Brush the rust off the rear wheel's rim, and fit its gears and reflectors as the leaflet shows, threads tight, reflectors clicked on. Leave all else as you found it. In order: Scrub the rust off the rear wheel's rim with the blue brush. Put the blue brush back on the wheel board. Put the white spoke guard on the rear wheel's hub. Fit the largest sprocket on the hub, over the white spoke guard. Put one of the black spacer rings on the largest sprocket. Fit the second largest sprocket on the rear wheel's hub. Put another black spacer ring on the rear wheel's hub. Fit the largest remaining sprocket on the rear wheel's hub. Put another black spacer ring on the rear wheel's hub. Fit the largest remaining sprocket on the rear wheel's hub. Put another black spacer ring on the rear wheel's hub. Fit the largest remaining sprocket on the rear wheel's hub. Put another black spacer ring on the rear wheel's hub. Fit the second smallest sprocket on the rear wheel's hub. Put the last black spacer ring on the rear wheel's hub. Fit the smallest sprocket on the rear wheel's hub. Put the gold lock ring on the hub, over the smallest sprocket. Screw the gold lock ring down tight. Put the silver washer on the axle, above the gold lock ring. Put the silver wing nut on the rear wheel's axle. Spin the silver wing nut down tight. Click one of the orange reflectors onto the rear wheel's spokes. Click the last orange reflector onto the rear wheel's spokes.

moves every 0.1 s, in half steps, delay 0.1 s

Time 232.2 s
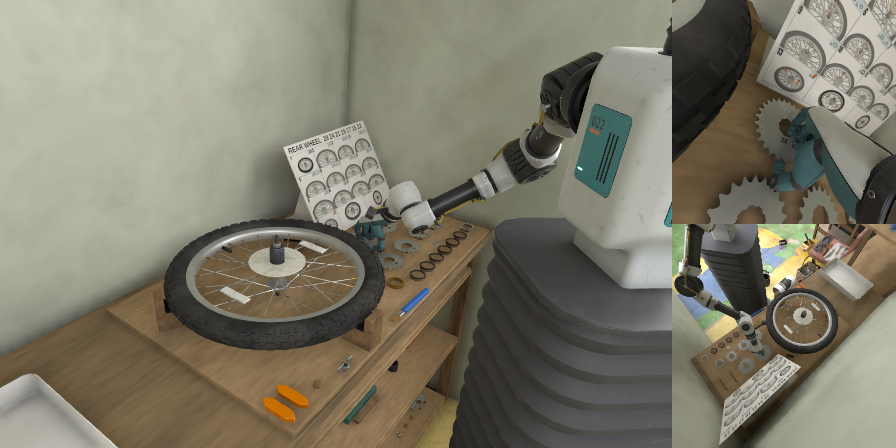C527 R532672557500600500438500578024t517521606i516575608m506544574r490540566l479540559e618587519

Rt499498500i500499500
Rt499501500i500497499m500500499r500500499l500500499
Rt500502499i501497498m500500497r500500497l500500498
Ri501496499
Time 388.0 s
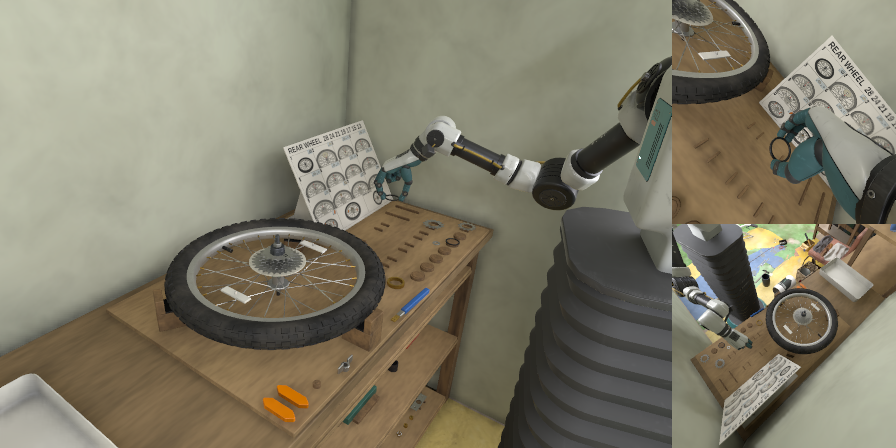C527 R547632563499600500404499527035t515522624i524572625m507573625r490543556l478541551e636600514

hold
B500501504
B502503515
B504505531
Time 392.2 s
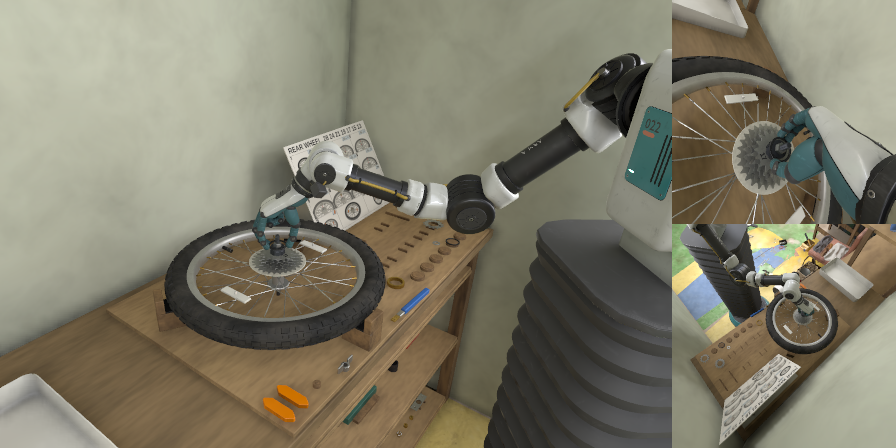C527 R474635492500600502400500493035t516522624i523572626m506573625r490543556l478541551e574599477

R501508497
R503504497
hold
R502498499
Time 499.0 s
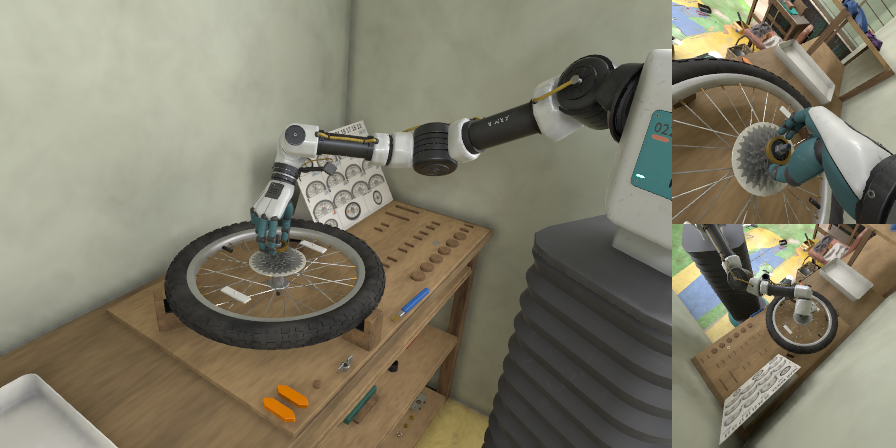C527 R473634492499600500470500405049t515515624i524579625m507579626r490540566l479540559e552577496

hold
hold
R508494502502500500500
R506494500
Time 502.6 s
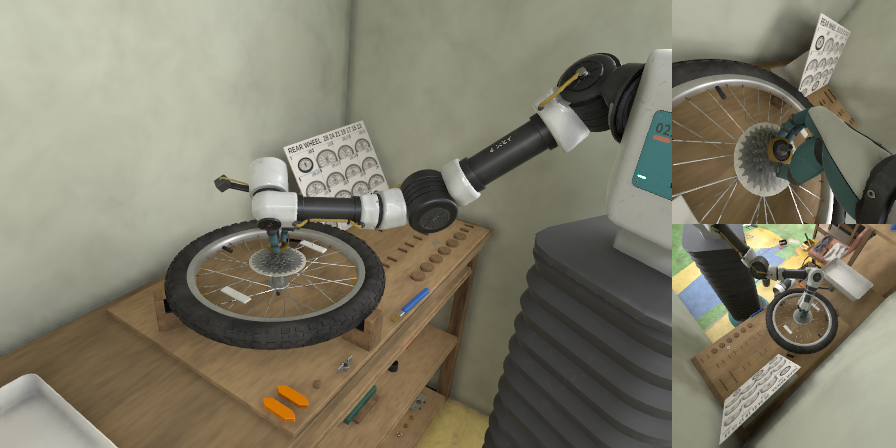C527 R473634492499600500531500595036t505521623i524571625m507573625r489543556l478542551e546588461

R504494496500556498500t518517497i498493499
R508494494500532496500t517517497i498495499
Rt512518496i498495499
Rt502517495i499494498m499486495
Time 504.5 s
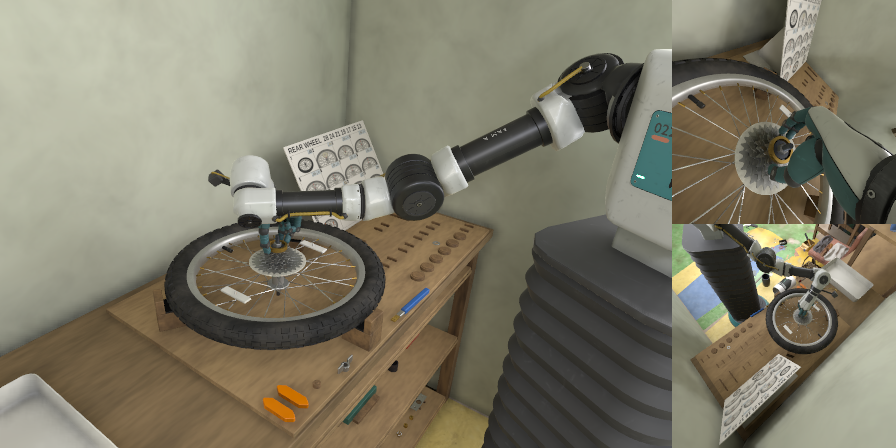C527 R473634492500600500535500594051t516514624i524580625m506580625r491539564l479539558e545587460

R504494498500416500500
R504494498500410500500r499501501l500500501
R504494498500406500500
R502494498498404500500r500501501
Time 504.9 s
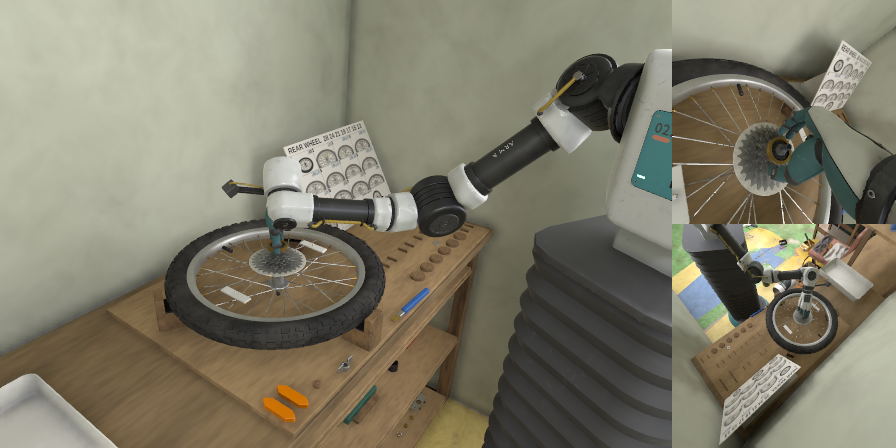C527 R473633492501600501472500596051t515514625i524580625m506580625r490540565l478539559e560599473

R502494498498404502500
R502494498498404502500
R502494498500406500500
R502494498500406500500
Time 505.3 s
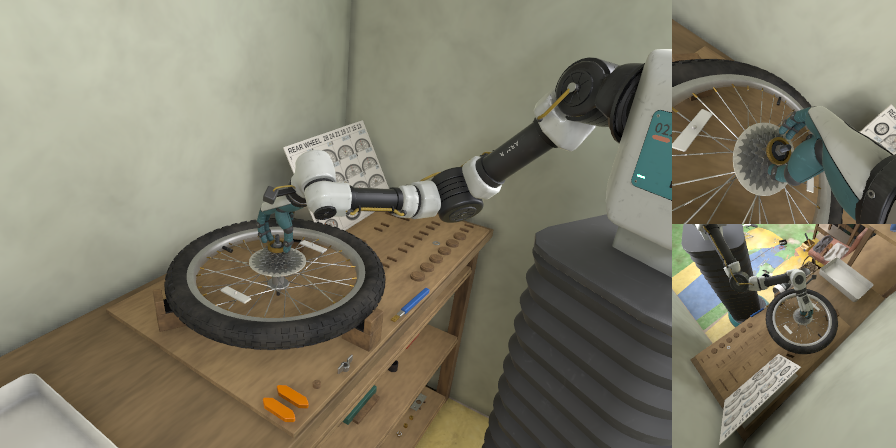C527 R473633492501600501416500554051t515514625i524580625m506580625r490540566l478539559e573597494

R502494498498408500500
R502494498496418500500
R500490500496434502500
R500476500498462502500
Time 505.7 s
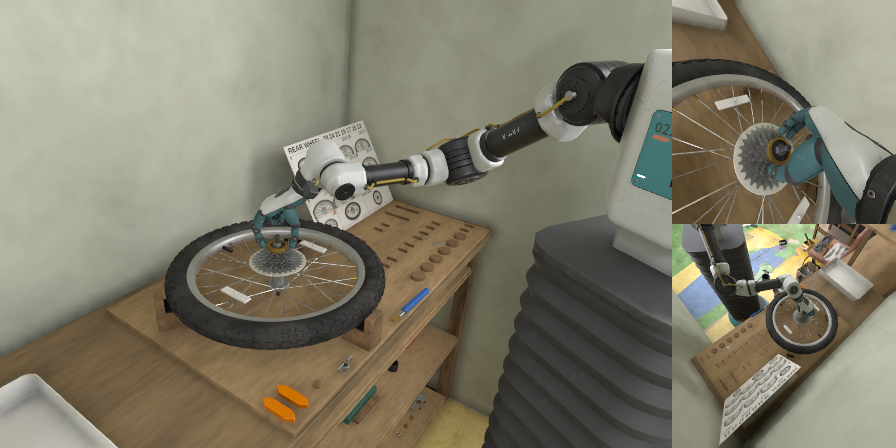C527 R473632491500600501400500498051t515514625i524580625m506580625r490540566l478539559e576583511

R500458500
R500454500
R500458502
R502474502
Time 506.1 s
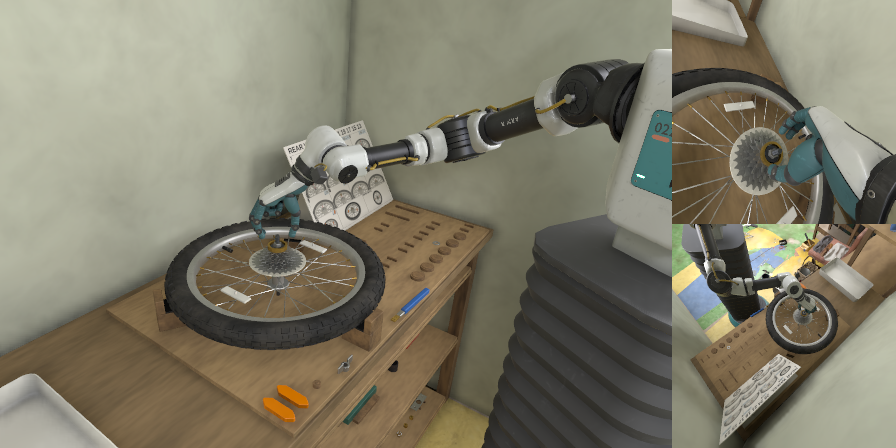C527 R473624491500600500400500492051t515514625i524580625m506580625r490540566l478539559e576574517

R502488500
hold
hold
hold
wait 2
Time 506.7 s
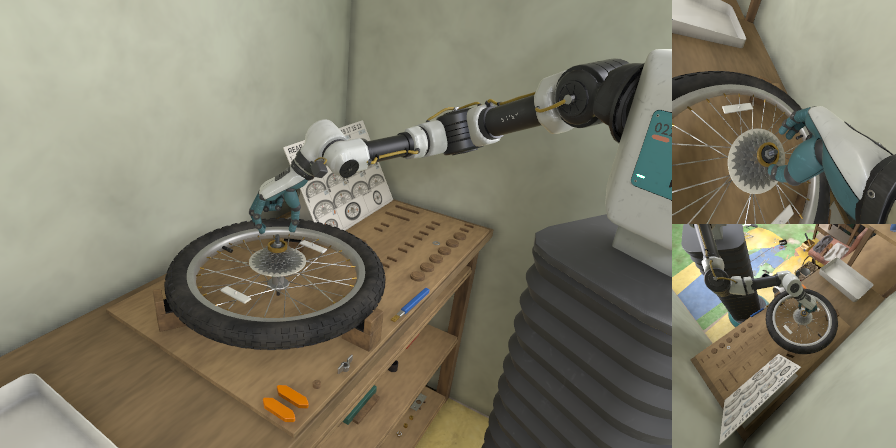C527 R473623492500600500400500492051t515514625i524580625m506580625r490540566l478539559e575572518

Rt500499500i500501501m500499500
Rt500494501i498507502m499489495
Rt500485500i495516501m499471479
Rt500478499i493518499m500466460
Rt500480497i494518497m500478461
Ri498511498m501493471
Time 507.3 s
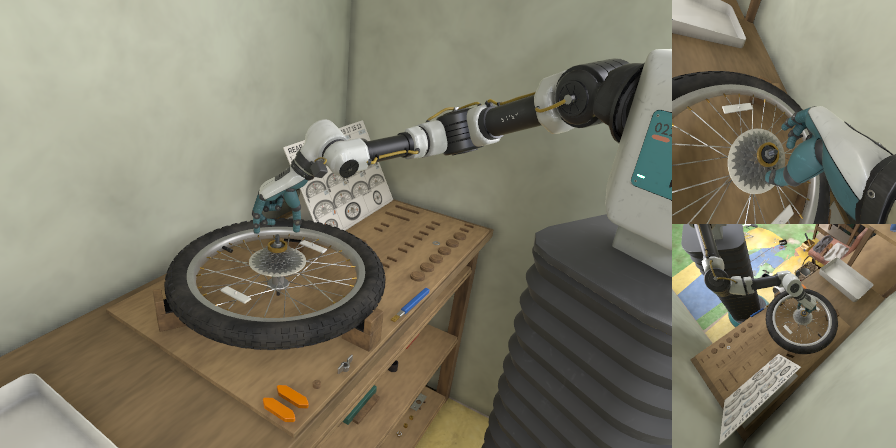C527 R473623492500600500400500492061t515496625i518598626m505547595r490540566l478539559e575572518

Ri498505499m501499488
Rm500499494
Rt500499500
hold
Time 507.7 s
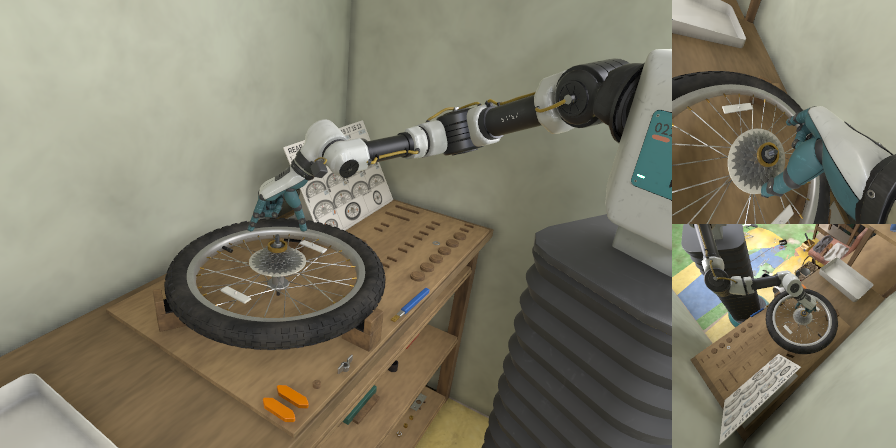C527 R473623492500600500400500492071t515488623i516604624m506544575r490540566l478539559e575572518

hold
hold
hold
B500500497
B501499486
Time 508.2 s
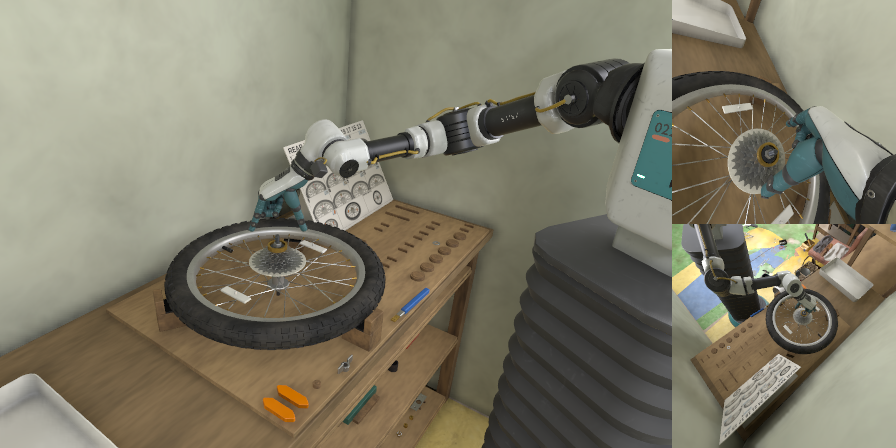C527 R473623492500600500400500492071t515488623i515604624m506543574r490540566l478539559e576572518

B501499471
B502498457
B502497446
B502497436
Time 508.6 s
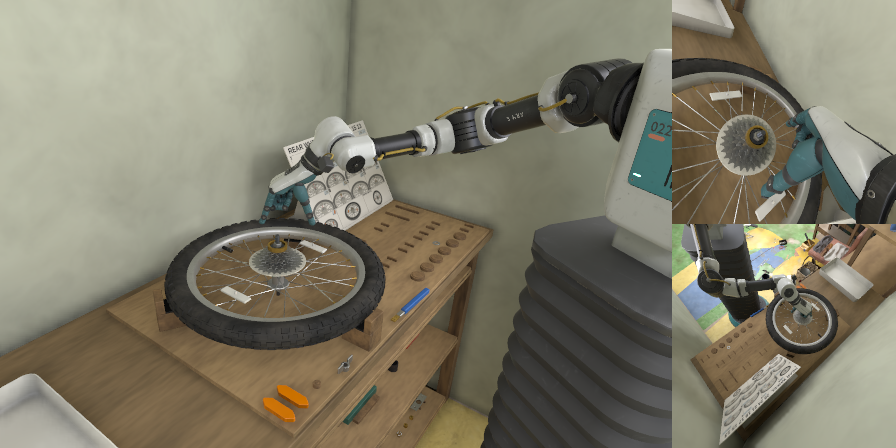C527 R481623507500600500400500502071t515488623i515604624m506543574r490540566l478539559e588572524

B503497430
R504496497500498500500 B503496428
R501496496 B503496430
B502497434
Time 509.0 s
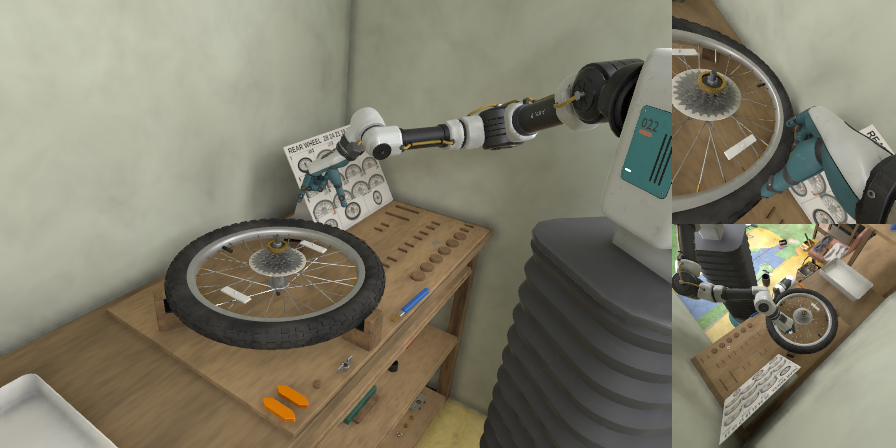C527 R503623537500600500402500522071t515488623i515604624m506543574r490540566l478539559e611572532

B502498441
B502498452
B502498465
B501499480
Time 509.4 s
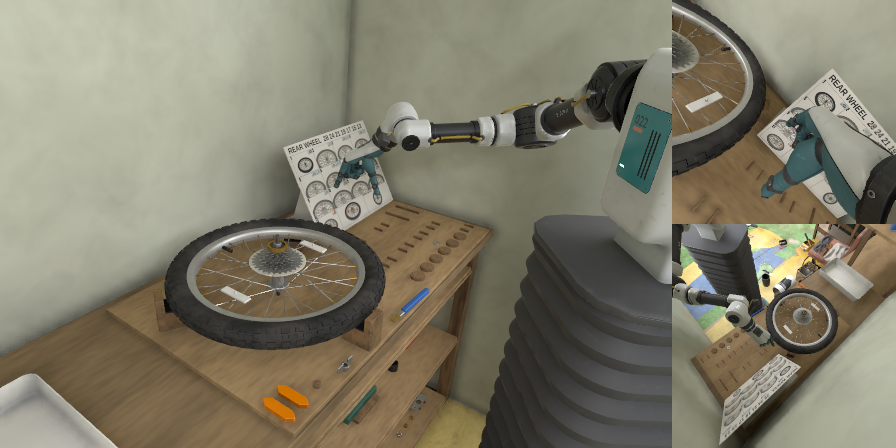C527 R524623557500600500407500537071t515488623i515604624m506543574r490540566l478539559e628572534

hold
hold
hold
hold
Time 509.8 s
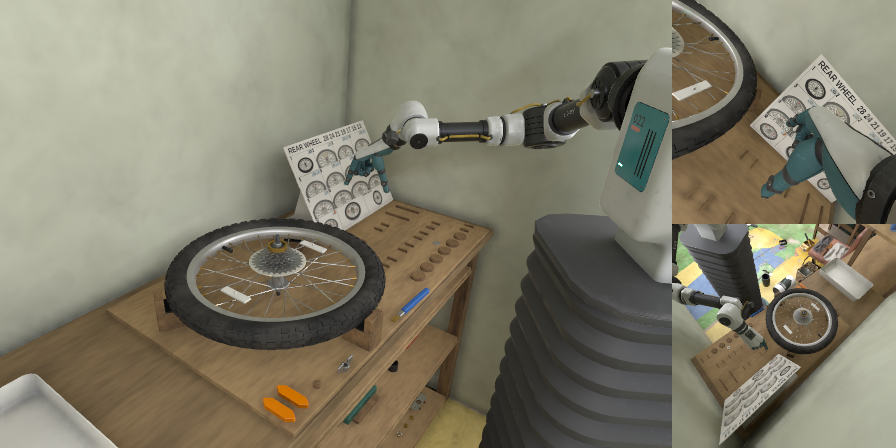C527 R527623559500600500408500539071t515488623i515604624m506543574r490540566l478539559e629572534

hold
hold
R503510505499486498500t500510501i500489501
R505526513498474497500t500511501i500488501
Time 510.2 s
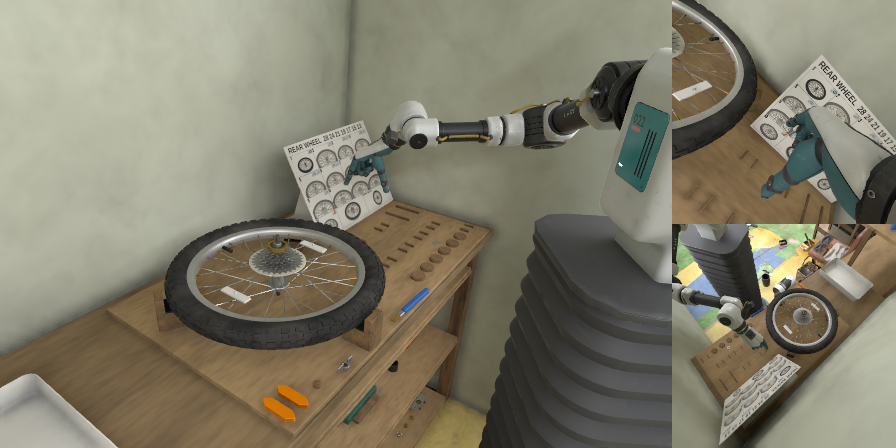C527 R527624560500600500407500536068t515490624i515602625m506543574r490540566l478539559e629572534

R509534520497466499500t500513501i500488499
R511536524497464502500t500510497i500490490
R516536528499462503500t500511491i500488483
R523538528499462503500t501513483i501489484
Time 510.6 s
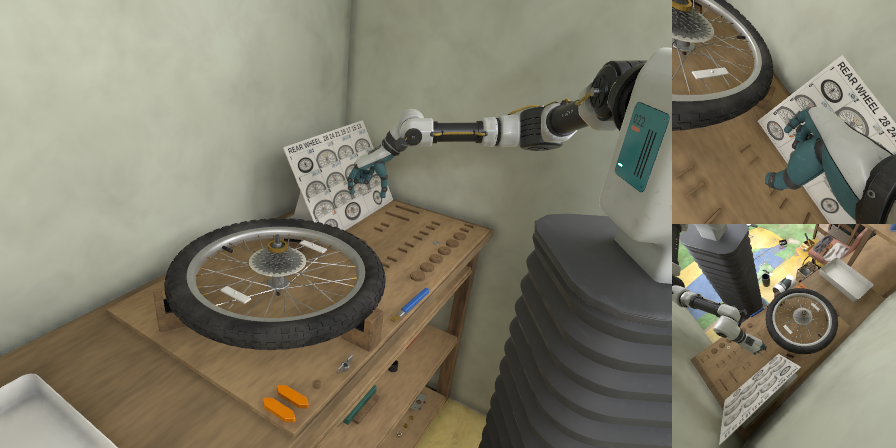C527 R529633565501600498401501511041t515507622i515582616m506543574r490540566l478539559e626573534

R535540526499464503500t501510485i501490491
R548544521500464500500t501511490i501497497
R559546515502462499500t500504497i501495500
R567548509501462497500t500505499i500497500
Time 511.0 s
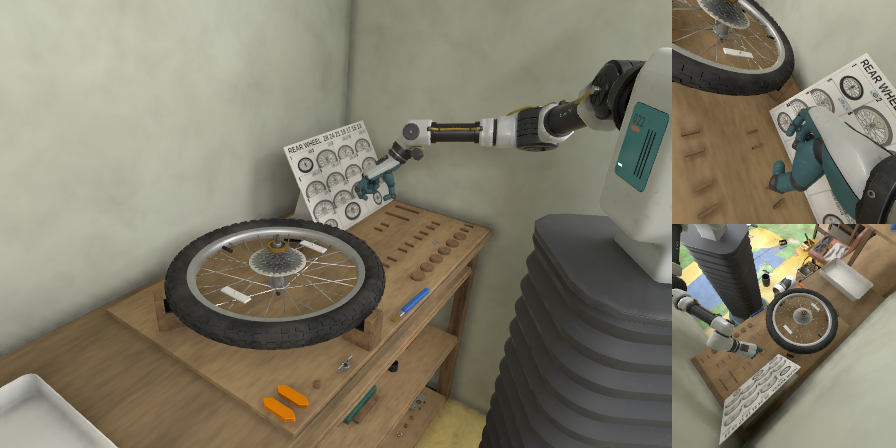C527 R538643570501600498401500484024t517519607i517574607m506543574r490540566l478539559e625573534

R573548503503462496500t500503500
R577546498503462496500t500501499
R580544496501462497500t500505499i501494498m500500498r500500498l501500498
R582542495502462499500t500499500i500498500m500500499r499500500l501500500
